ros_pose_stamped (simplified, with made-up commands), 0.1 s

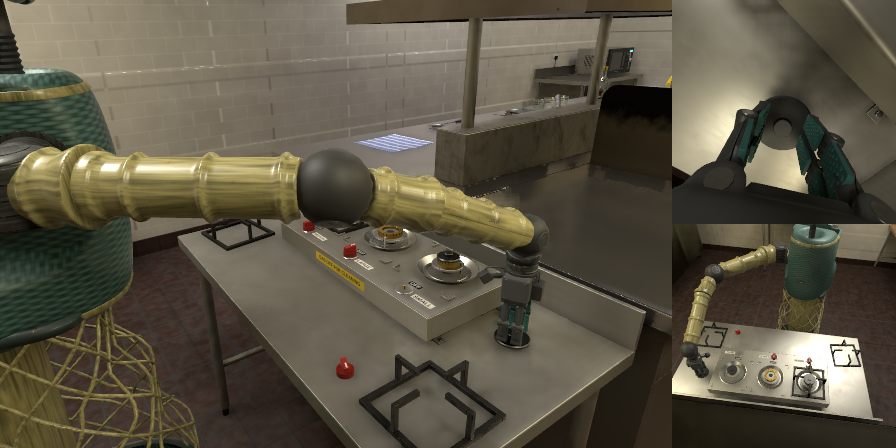R 968 -390 850, 1 0 -100, 80 60 0, 47. Base. Camera 326 -1075 1475, 30 87 -38, 94 -33 -3
pose: {position: {x: 0.9680, y: -0.3897, z: 0.8498}, orientation: {x: 0.446, y: 0.895, z: 0.000, w: 0.003}}
gripper: {position: 0.0465}
base: {forward: 0.0000, left: 0.0000, turn_left: 0.000}

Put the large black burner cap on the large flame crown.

pose: {position: {x: 0.9690, y: -0.3895, z: 0.8492}, orientation: {x: 0.446, y: 0.895, z: 0.000, w: 0.003}}
gripper: {position: 0.0095}
